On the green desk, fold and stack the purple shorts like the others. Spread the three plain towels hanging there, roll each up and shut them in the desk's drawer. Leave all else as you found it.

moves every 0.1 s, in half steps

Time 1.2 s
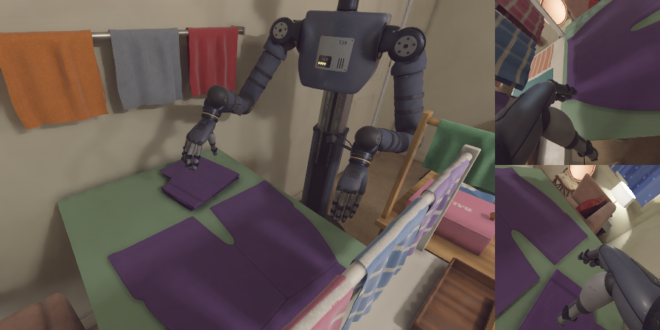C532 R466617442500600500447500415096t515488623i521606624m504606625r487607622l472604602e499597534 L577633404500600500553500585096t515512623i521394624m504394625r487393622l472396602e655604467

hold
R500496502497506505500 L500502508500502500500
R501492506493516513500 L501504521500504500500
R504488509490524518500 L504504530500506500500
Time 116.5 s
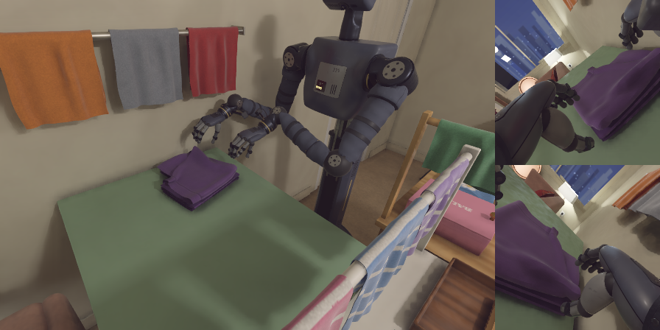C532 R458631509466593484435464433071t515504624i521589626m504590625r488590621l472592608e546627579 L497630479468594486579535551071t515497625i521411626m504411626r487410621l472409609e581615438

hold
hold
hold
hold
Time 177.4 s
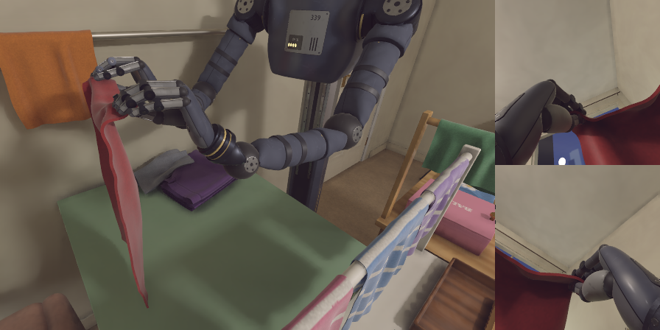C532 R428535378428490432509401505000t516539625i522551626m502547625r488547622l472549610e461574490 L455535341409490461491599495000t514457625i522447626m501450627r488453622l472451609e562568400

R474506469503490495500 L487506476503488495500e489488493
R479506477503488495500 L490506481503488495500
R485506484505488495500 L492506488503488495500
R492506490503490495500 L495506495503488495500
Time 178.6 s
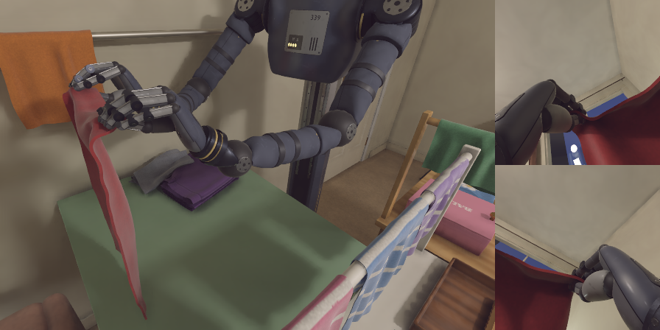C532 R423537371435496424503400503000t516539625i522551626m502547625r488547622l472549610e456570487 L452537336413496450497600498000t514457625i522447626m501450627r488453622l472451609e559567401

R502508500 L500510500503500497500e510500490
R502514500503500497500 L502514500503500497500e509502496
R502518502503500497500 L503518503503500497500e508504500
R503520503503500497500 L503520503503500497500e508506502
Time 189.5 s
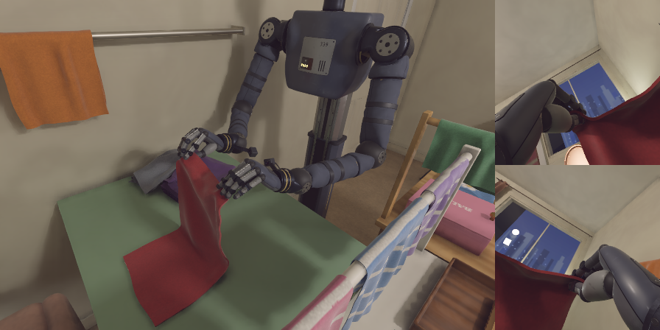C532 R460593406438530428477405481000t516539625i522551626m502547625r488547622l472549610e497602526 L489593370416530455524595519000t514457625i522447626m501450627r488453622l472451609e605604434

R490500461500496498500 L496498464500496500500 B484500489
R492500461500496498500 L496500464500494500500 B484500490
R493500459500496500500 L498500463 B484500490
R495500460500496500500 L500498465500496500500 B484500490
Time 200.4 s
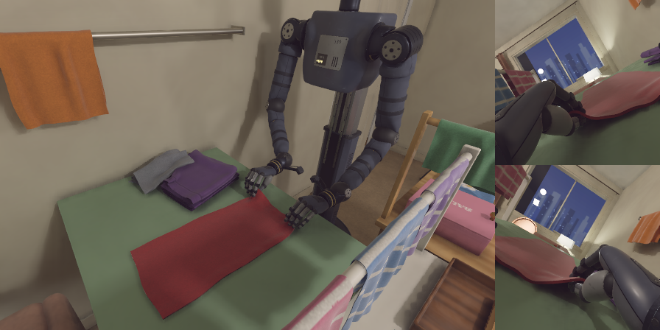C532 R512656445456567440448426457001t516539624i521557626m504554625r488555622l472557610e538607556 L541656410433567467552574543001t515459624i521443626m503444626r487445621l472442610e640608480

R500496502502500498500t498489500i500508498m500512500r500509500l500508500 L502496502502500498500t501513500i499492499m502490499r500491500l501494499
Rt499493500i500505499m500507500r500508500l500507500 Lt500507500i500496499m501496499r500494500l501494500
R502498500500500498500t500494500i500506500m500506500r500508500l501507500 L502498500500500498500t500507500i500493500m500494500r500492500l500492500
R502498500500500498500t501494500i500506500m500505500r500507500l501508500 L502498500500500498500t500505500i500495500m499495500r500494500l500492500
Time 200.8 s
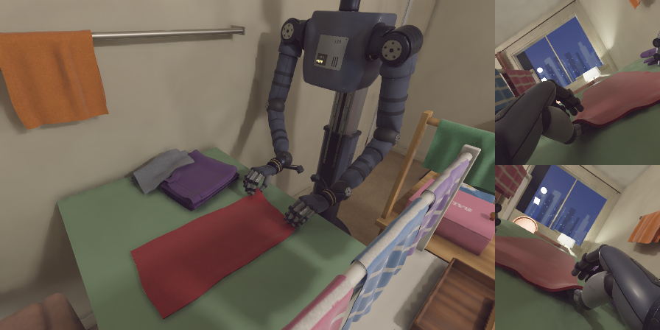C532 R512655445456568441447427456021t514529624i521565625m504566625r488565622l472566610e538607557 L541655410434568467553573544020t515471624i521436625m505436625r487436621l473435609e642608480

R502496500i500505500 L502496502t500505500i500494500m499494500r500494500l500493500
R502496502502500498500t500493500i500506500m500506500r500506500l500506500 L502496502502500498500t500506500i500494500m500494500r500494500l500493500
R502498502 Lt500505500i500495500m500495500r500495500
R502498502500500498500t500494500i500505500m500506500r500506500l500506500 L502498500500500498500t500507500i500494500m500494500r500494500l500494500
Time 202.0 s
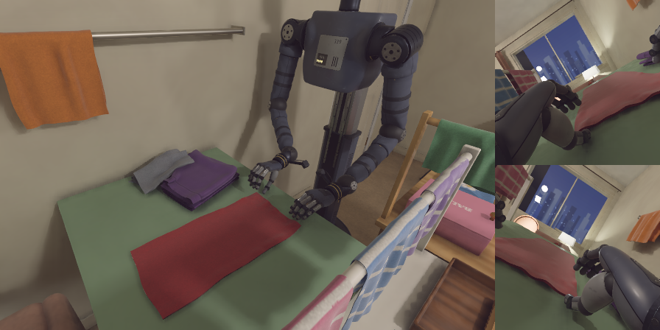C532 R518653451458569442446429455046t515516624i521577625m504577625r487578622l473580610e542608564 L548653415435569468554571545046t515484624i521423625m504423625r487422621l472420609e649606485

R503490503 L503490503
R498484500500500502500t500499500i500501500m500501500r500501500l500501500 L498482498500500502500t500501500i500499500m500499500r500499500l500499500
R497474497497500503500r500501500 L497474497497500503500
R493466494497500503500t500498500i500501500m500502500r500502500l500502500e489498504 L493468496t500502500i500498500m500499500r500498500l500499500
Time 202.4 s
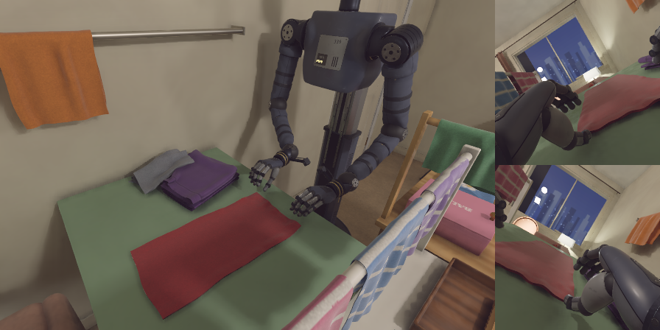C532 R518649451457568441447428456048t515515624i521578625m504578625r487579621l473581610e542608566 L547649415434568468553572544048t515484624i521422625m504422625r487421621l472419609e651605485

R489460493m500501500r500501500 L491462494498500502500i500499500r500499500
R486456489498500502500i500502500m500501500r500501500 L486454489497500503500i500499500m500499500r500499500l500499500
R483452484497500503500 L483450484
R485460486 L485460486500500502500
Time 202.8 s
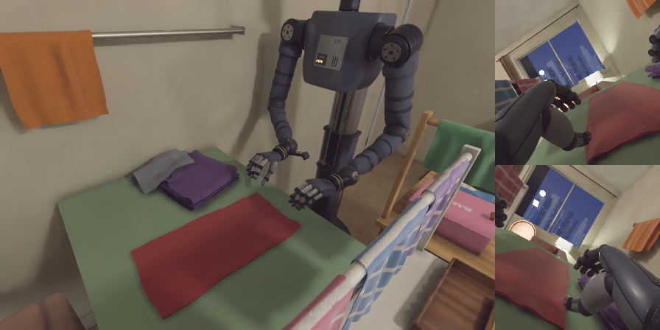C532 R515639448455566440448426457050t515514624i521580625m504579625r487580621l473582610e540608566 L545639413433566466552574543050t515486624i521421625m504421625r487420621l472418609e652605482

L493482494
R498496500 L498496500
hold
hold
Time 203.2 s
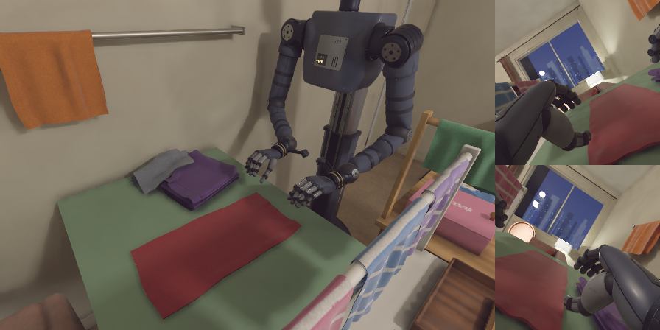C532 R514637447455566440449426457051t515514624i521580625m504580625r487580621l473582610e539608566 L544637412433566466552574543050t515486624i521421625m504420625r487420621l472418609e652605481

B504500500
B517500500
B532500500
B543500500
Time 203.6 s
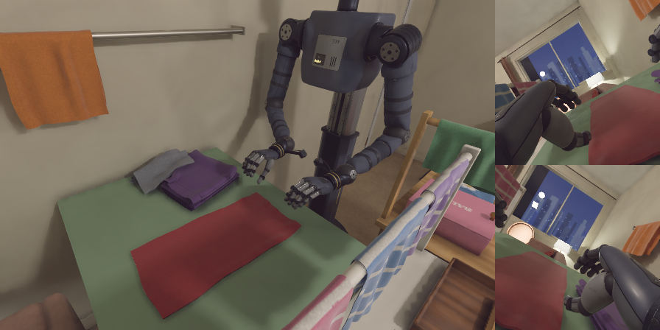C532 R510636444455566440449425457051t515514624i521580625m504580625r487580621l473582610e534608561 L539636408433566466551575543050t515486624i521421625m504420625r487420621l472418609e647605477

B546500500
B541500500
B528500500
B512500501
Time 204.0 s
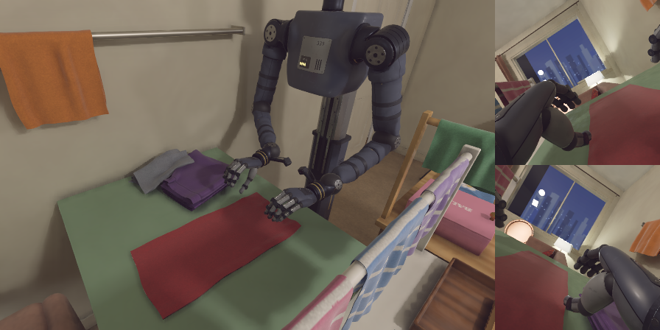C532 R494638431455567440448426457051t515514624i521580625m504580625r487580621l473582610e520608550 L524638396433567467552574543050t515486624i521421625m504420625r487420621l472418609e633605465

B509500504
B520500509
B534500516
B545501522
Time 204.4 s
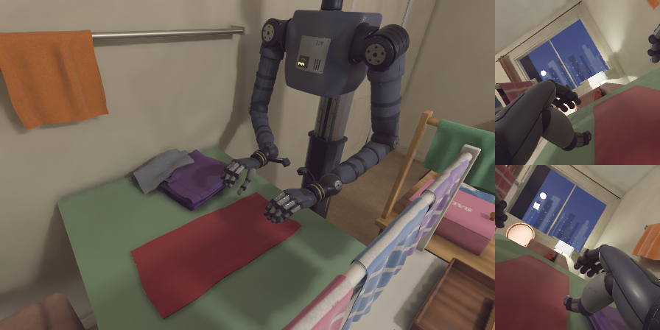C532 R492636425456565438450425456051t515514624i521580625m504580625r487580621l473582610e513608543 L522636391433566464550575544050t515486624i521421625m504420625r487420621l472418609e628605461

B554501526
L500502498 B559501527
R504498501 B559502528
R504498501 B556502527
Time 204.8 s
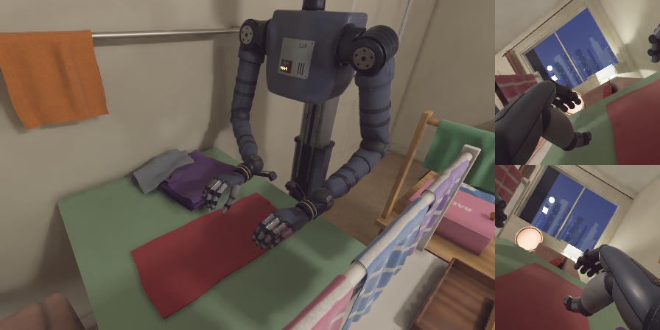C532 R481637399462566435454426451051t515514624i521580625m504580625r487580621l473582610e492608520 L514637368437566459546574549050t515486624i521421625m504420625r487420621l472418609e614605448

B550501522
B542501517
R501498504 B530501514
L503496505 B516500507
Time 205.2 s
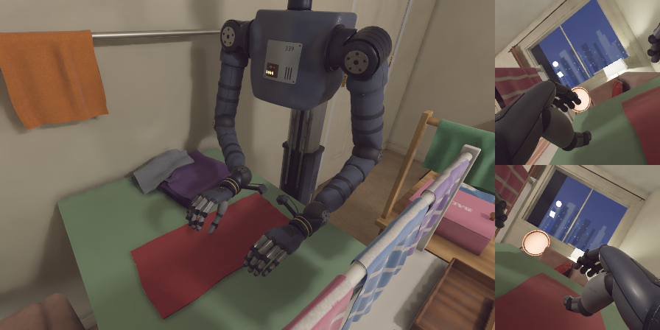C532 R473638380466566433457426448051t515514624i521580625m504580625r487580621l473582610e478608502 L508638350440566456544574552050t515486624i521421625m504420625r487420621l472418609e604605438

hold
hold
hold
hold
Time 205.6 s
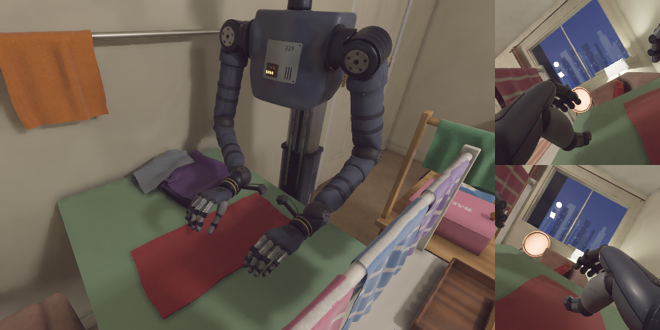C532 R474637380466566433457426449051t515514624i521580625m504580625r487580621l473582610e478608501 L508637351440566455543574551050t515486624i521421625m504420625r487420621l472418609e603605437

hold
hold
hold
hold
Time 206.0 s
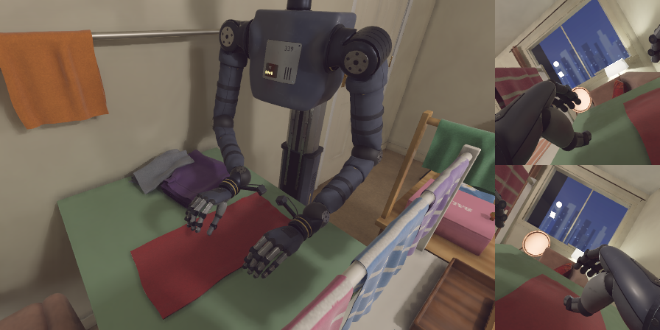C532 R473637380466566433457426449051t515514624i521580625m504580625r487580621l473582610e478608501 L508637350440566455543574551050t515486624i521421625m504420625r487420621l472418609e603605437

hold
hold
R500500498
R501494494496498499500
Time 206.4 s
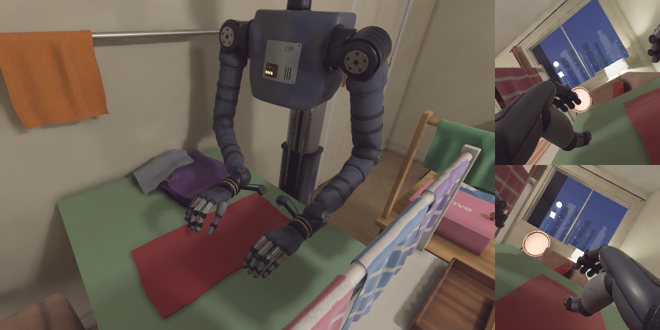C532 R473637380466566433457426449051t515514624i521580625m504580625r487580621l473582610e478608501 L508637350440566455543574551050t515486624i521421625m504420625r487420621l472418609e603605437

R501482486492492500500e497500497
R503472476488486499500e495498495
R508462467484482496500e492498490
R509454461482478498500e489496485
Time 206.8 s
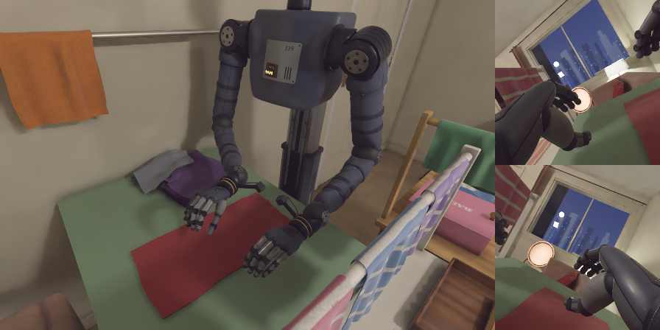C532 R475631374473560425461422452051t515514624i521580625m504580625r487580621l473582610e476607499 L508637350440566455543574551050t515486624i521421625m504420625r487420621l472418609e603605437

R514448458482472498500e485496484
R518446457482466496500e484496482
R520448459486462497500e482494479
R521454462493460496500e479492477
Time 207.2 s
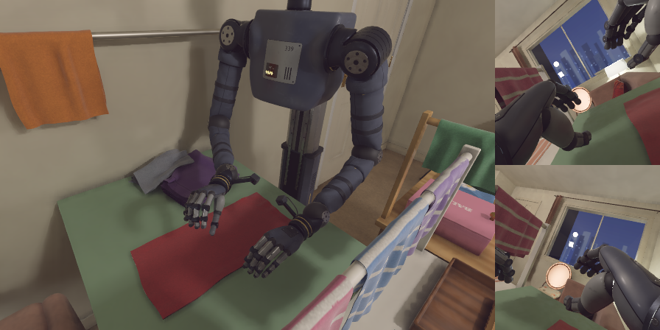C532 R479619364495550414471417453051t515514624i521580625m504580625r487580621l473582610e473606495 L508637350440566455543574551050t515486624i521421625m504420625r487420621l472418609e603605437

R518464465501460496500e477492474
R511474470509462498500e477490474
R501486476519466498500
R489500483529474498500e473486473
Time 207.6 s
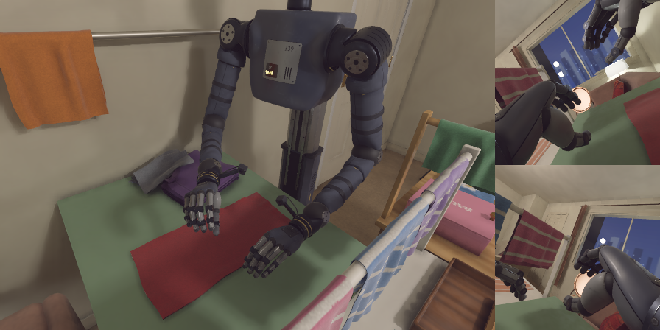C532 R483614358520556420485421441051t515514624i521580625m504580625r487580621l473582610e469604489 L508637350440566455543574551050t515486624i521421625m504420625r487420621l472418609e603605437

R474508488535482500500e475486474
R452516493542492497500e477486474
R436520500546504496500e477486474
R423520505548516499500e479486475
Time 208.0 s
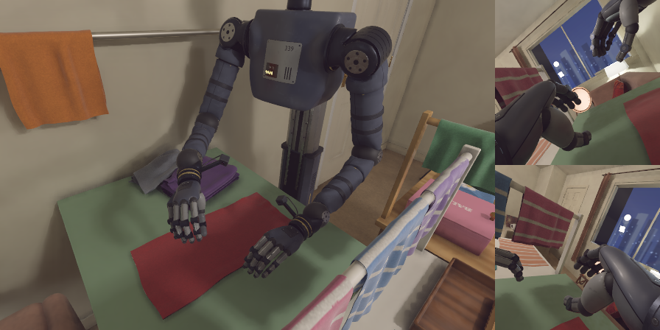C532 R473618357526577442488443419051t515514624i521580625m504580625r487580621l473582610e463601484 L508637350440566455543574551050t515486624i521421625m504420625r487420621l472418609e603605437

R409514510548526499500e481484475
R402508517544534498500e483484476
R400502524540540497500e483486478
R403496529535546498500e484486480
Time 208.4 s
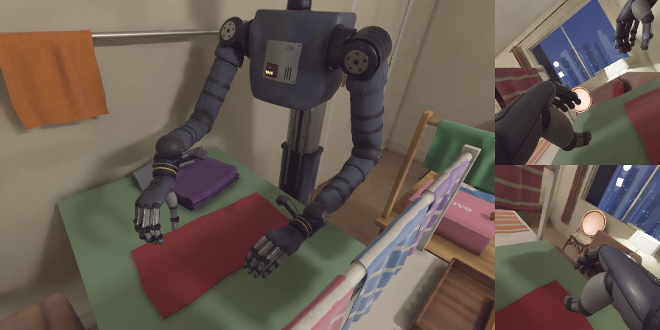C532 R452621362517592466465473410051t515514624i521580625m504580625r487580621l473582610e459598479 L508637350440566455543574551050t515486624i521421625m504420625r487420621l472418609e603605437

R407490530529548498500e486486480
R417486530523544499500e488486483
R430486529518540500500e489488485
R442484528514536501500e491490488
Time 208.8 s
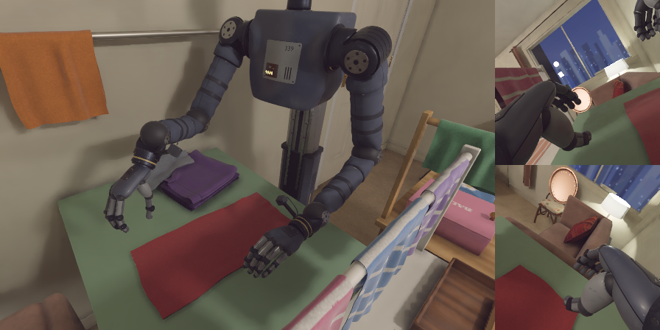C532 R432618369509597478435489424051t515514624i521580625m504580625r487580621l473582610e456595475 L508637350440566455543574551050t515486624i521421625m504420625r487420621l472418609e603605437

R456486523510530500500
R470490516506520499500
R484496509502510500500
R495498503
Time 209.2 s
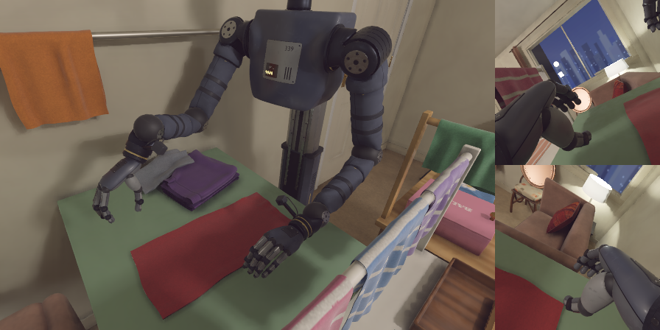C532 R425616373506598482424493436051t515514624i521580625m504580625r487580621l473582610e455594474 L508637350440566455543574551050t515486624i521421625m504420625r487420621l472418609e603605437

hold
R502500500502500500500
hold
R500500498500500500500 L495500497
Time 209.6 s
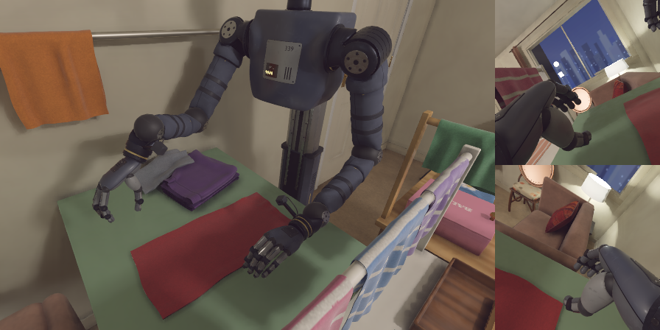C532 R425616373506598483423493436051t515514624i521580625m504580625r487580621l473582610e455594473 L508637350440566455543574551050t515486624i521421625m504420625r487420621l472418609e603605437

L471500481508496500500
R500500500 L446500465515494497500t500499500
L435500463517494496500
L434500464517496496500t500498500m500501500r500501500l500501500
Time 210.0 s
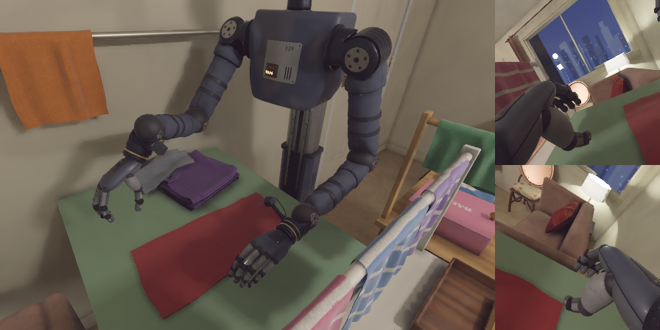C532 R425616373506598482423493436051t515514624i521580625m504580625r487580621l473582610e455594473 L498637344442571460542568559050t515485624i521421625m504420625r487420621l472418609e596607429

L435496471518498494500t500499500i500501500
L436492475518500492500
L437490479518502492500
L437488481517504489500r500501500
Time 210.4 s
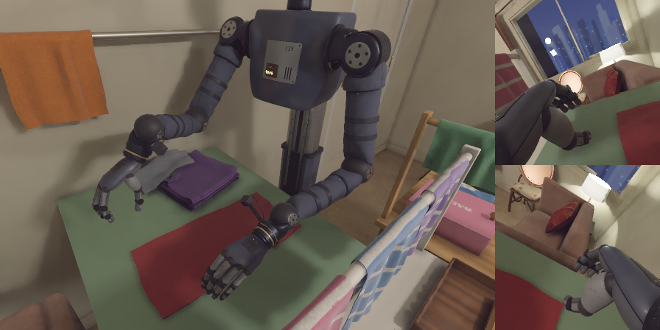C532 R425616373506598482423493436051t515514624i521580625m504580625r487580621l473582610e455594473 L484636339446579470546557568048t515485624i521421625m504421625r487421621l472419609e587607414

L438486486517504489500i500501500m500501500
L441482489517506489500l500501500
L442478493515508487500t500495500i500503500m500502500
L446478496516508485500t501500500i500500501m500501500r500501500
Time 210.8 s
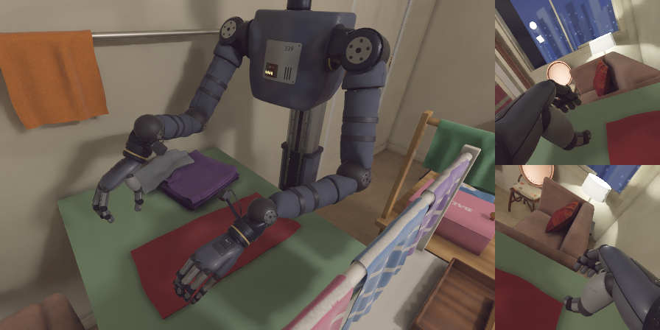C532 R425616373506598482423493436051t515514624i521580625m504580625r487580621l473582610e455594473 L470633337453586483553544572046t515484624i521423625m504422625r487422621l472420609e578603399

L449476499514510485500t500495500i500502500m500502500
L452472501514510485500t500501500i500501500m500501500l501501500
L456468502514510483500i500501500r500501500
L460464505512512482500t500501500l500501500
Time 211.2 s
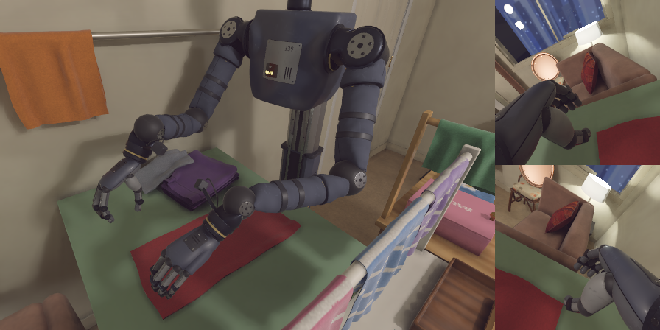C532 R425616373506598482423493436051t515514624i521580625m504580625r487580621l473582610e455594473 L460628337463593496563528572043t515482624i521424626m504424625r487422622l473421609e568596388

L466462507510514482500
L470462507511514480500r500501500l500501500
L475458509509514479500
L480458508508512481500
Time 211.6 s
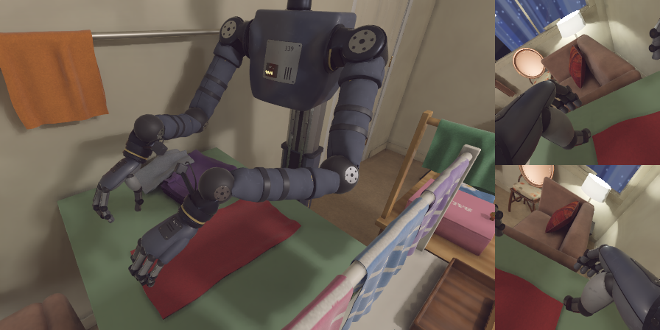C532 R425616373506598482423493436051t515514624i521580625m504580625r487580621l473582610e455594473 L454619339478597506574513566043t515482624i521424626m504424625r487423622l472421609e557588379

L488474506505508487500
L498490502
hold
hold
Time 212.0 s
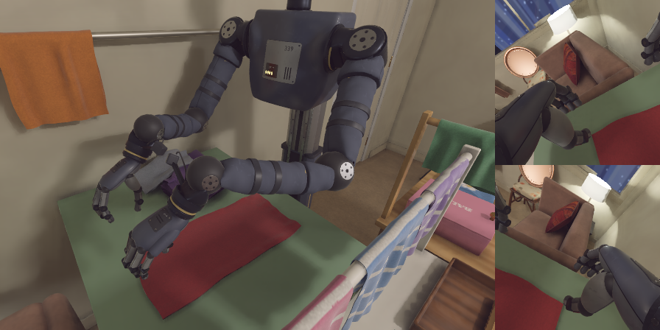C532 R425616373506598482423493436051t515514624i521580625m504580625r487580621l473582610e455594473 L452616340484598509577507564043t515482624i521424626m504424625r487424622l473422609e554585377

hold
hold
R500504500 L500504500
R500514500e498514502 L500514500e503512495
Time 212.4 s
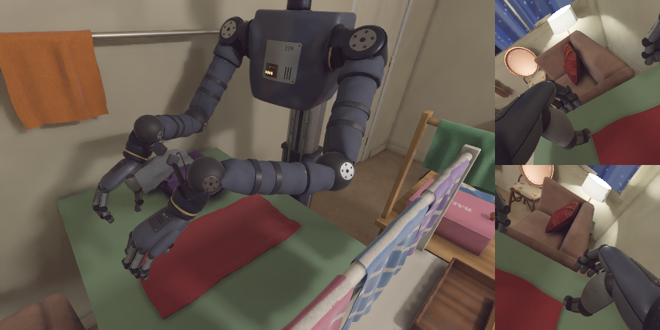C532 R425616373506598482423493436051t515514624i521580625m504580625r487580621l473582610e455594473 L452617340484598509577507564043t515482624i521424626m504424625r487424622l473422609e554585377

R500528500e498530502 L500528500e503528495
R500540500e500540502 L500542500e502540498
R500550500e502542502 L500550500e502544502
R500550500e502542502 L500550500e502544502
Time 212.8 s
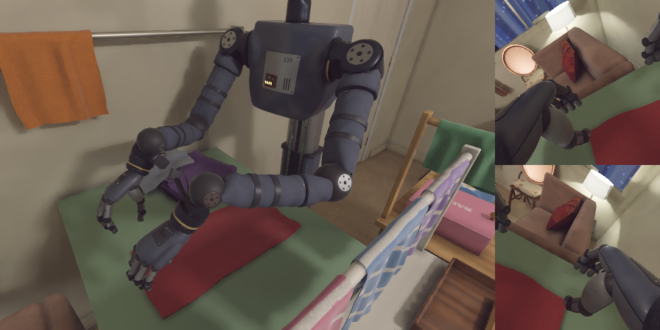C532 R425627373506598483423493436051t515514624i521580625m504580625r487580621l473582610e455602474 L453627340484598509577507564043t515482624i521424626m504424625r487424622l473422609e554593377

R500544500e502542500 L500544500e500542502
R500538500e500540500 L500538500e500540500
R500540500e500540500 L500538500e500540500
R500540500e500540500 L500540500e500540500
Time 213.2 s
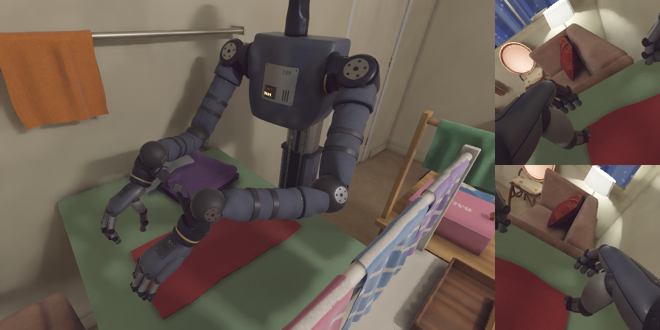C532 R425636373506598482423493436051t515514624i521580625m504580625r487580621l473582610e455611474 L452636340484598509577507564043t515482624i521424626m504424625r487424622l473422609e554602377

R500538500e500540500 L500538500e500540500
R500538500e500540500 L500538500e500540500
R500534500e498540500 L500534500e500540498
R500522500e497534497 L500522500e501534496
